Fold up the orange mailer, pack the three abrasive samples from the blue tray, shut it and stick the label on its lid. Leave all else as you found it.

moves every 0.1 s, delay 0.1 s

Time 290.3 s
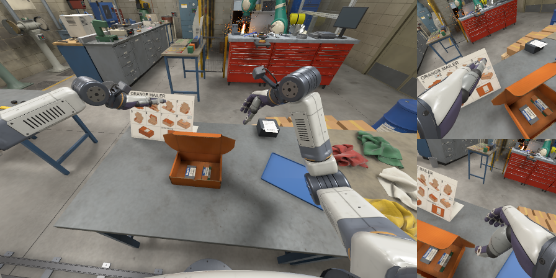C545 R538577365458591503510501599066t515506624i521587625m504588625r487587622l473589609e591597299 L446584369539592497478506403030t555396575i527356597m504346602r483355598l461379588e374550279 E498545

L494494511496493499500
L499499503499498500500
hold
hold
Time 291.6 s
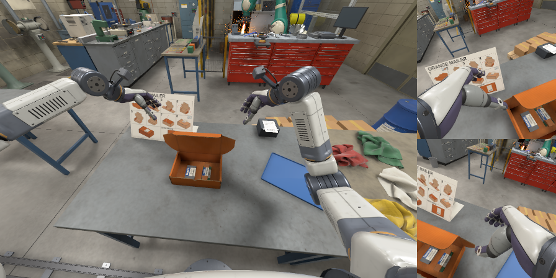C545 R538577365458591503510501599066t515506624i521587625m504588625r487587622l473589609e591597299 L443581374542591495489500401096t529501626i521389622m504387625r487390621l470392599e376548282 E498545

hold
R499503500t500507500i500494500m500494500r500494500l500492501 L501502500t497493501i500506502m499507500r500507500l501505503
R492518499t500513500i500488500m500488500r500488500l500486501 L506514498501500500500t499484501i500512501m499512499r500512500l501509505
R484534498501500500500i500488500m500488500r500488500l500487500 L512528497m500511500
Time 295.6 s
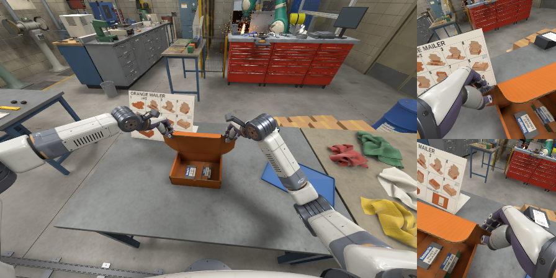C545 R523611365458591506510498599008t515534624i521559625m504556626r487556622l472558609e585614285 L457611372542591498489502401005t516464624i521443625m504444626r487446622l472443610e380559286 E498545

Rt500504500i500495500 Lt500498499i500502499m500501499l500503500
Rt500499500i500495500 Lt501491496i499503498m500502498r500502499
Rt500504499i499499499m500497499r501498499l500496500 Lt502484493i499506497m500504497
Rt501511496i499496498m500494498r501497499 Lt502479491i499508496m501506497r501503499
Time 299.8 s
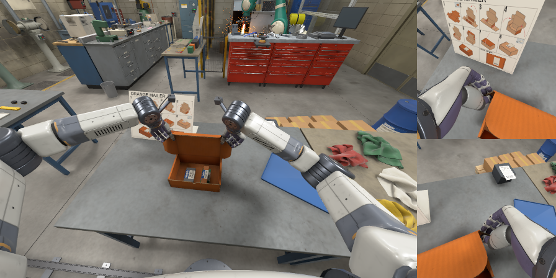C545 R520611362458591506574530561005t514535624i521555625m504555626r487554622l472552608e590589305 L458612368542591498560470426005t515464624i522444624m505444625r487444622l472447609e389555296 E498545

R506495502506486500500t500474500i500527501m500526499r501532499l502532501 L495495502507514499500t500528499i500475501m500472500l501466499
R507489501506488500500t500484500i500519500m500515498r501520499l501520500 L493489502506513499500t500517500i500482500r501487500l501480499
R509483500506489499500m500509499r501507500l501507499e517489496 L491484502505511499500t499504500r500491500l501493499
R511479500505489499500t500499500l500503499e519487496 L490480502505511500500r500494500
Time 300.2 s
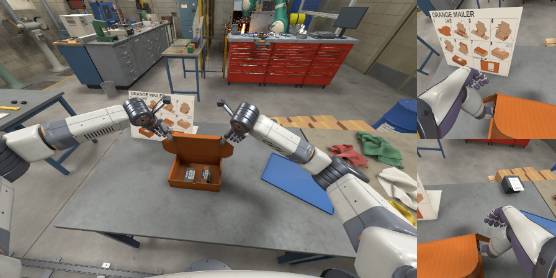C545 R522609363458591506560523576061t515507624i521583626m504584625r487587621l473586610e596588302 L457610369542591498543478413063t515494624i521417626m505415626r488418622l472411609e385556292 E498545

R512478501506487499500l500503499e520487494 L489478502506512500500t500499500
R512478501506486500500 L489477503507514500500
R512478501507484499500e518494490 L488477504507516499500
R511479501507485499500 L489480504507515499500
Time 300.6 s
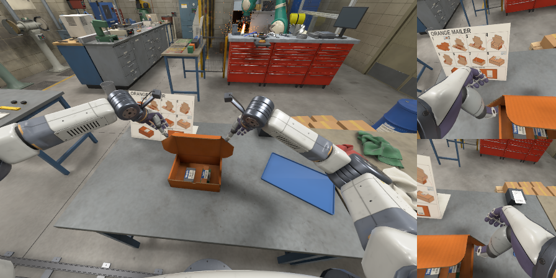C545 R527600363458591506544515588066t515506624i521587625m504587625r488588622l473588610e604583300 L452600370542591498525486404066t515494624i522413625m505412625r488412622l473414610e380553288 E498545

R507487501505490499500 L492487503505510499500e494494493
L497494501e497496496
hold
hold
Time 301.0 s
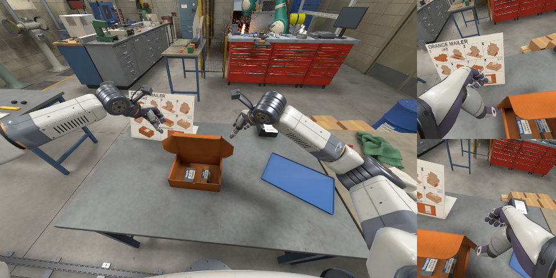C545 R530595363459591506533509594066t515506624i521587625m504587625r488588622l473588610e608581298 L450595371542591498513491401066t515494624i522413625m505412625r488412622l473414610e378552284 E498545

hold
hold
R500500500503493500500 L500500500503507500500
R500500501506485500500 L500501501506513500500
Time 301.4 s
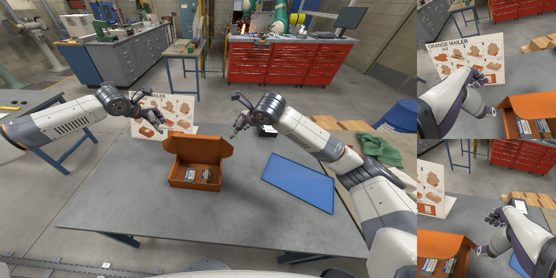C545 R530596363459591506533509594066t515506624i521587625m504587625r488588622l473588610e608582297 L450596371542590498513491401066t515494624i522413625m505412625r488412622l473414610e378552284 E498545

R501501501508481499500 L499501501508517500500
R501501501509481499500 L500501501508517499500
R501501500509481499500 L500500501508518499500
R501500500509481500500 L499501501508518499500
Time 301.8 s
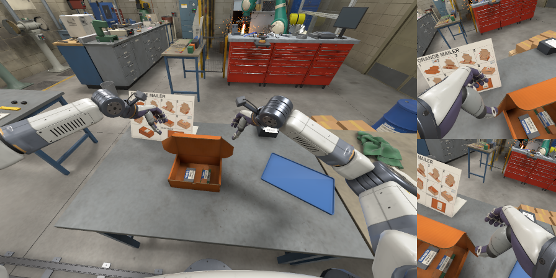C545 R530596363458591506509498600066t515506624i521587625m504587625r488588622l473588610e613582293 L450596372542591497490502401066t515494624i522413625m505412625r488412622l473414610e376554282 E498545

R501501501508481500500 L499501501508518499500
R500501501508482499500 L499501501508517499500
R500501501509482499500 L500501501508517499500
R500501501509481499500 L500501501508518499500
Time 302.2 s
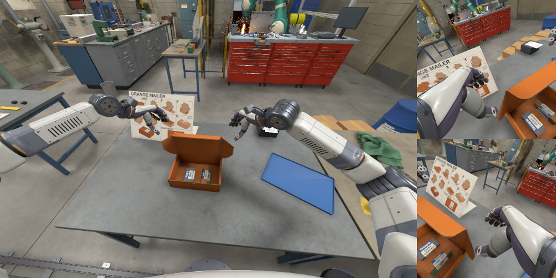C545 R530596364458591505483487598066t515506624i521587625m504587625r488588622l473588610e617581289 L449596372543590497467512407066t515494624i522413625m505412625r488412622l473414610e376558281 E498545

R501501501508481500500 L500501501508518499500
R501500501508481500500 L500500501508518499500e505510505
R501501500509482499500 L500501501508518500500
R501501501509482499500 L500501501508518500500
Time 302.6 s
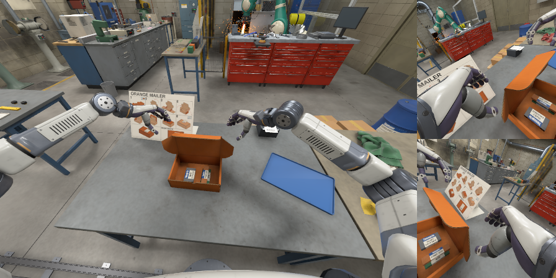C545 R530596364458591505461477589066t515506624i521587625m504587625r488588622l473588610e619581286 L449597372543590496448521417066t515494624i522413625m505412625r488412622l473414610e377562282 E498545

R500501500508481499500 L499501501508518499500
R500501501508481499500 L499501501508518499500
R500500501509481499500 L499501501508517499500
R500501501509481499500 L500501501508517499500
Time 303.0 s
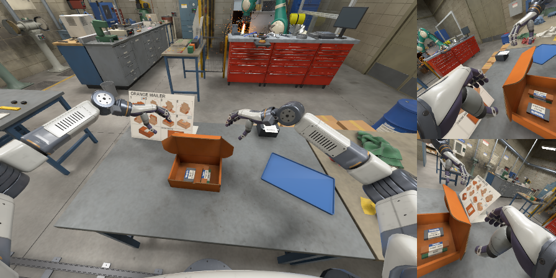C545 R530597364458591505437468571066t515506624i521587625m504587625r488588622l473588610e619581286 L449597373543590495428531438066t515494624i522413625m505412625r488412622l473414610e381566285 E498545

R498505500508483499500 L500501501508517499500
R495511500506486500500 L501502501507517500500e513502513
R491520501503492500500 L503506501506515500500
R488528501501496500500 L505512500505511500500
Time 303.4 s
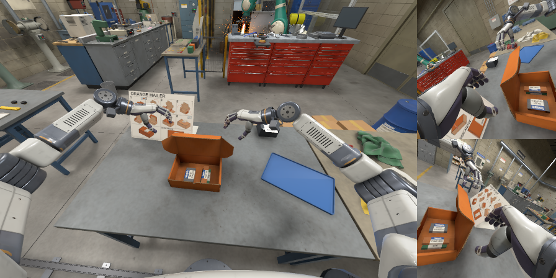C545 R529599364458591505424462552066t515506624i521587625m504587625r488588622l473588610e617584288 L449597373542590495416537460066t515494624i522413625m505412625r488412622l473414610e385569290 E498545

R485532500 L509521499503506500500
R485532500 L512528498
R490521500 L514531497
L514529497
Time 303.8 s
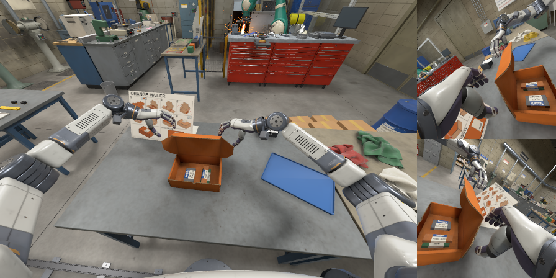C545 R523611364458591504423462551066t515506624i521587625m504587625r488588622l473588610e613589288 L453606373542591495413538468066t515494624i522413625m505412625r488412622l473414610e389573292 E498545

L510519498
L504508499
L500501500500500500500
hold
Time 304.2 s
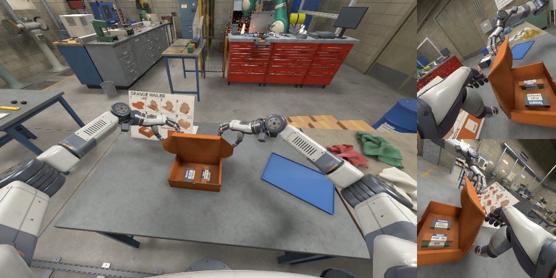C545 R523612364458591504423462551066t515506624i521587625m504587625r488588622l473588610e612590288 L456612372542591495413538468066t515494624i522413625m505412625r488412622l473414610e391577292 E498545

hold
R498500495500502500500 L501500495499499500500e494496496
R496500490499504500500 L503500490498497500500
R494501489497507500500e508495495 L503500487497493500500
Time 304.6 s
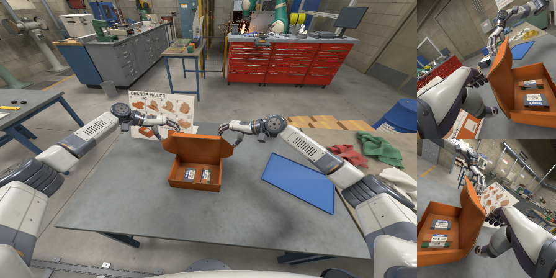C545 R523612363458591505424462552066t515506624i521587625m504587625r488588622l473588610e612590288 L456612371542591494414538467066t515494624i522413625m505412625r488412622l473414610e390576292 E498545

R493501491496509500500 L505500489497490500500
R492501494496511500500 L506501492496489501500
R491501494496512501500 L508502493496488501500
R489502494496512501500t501501500 L510501492496488500500
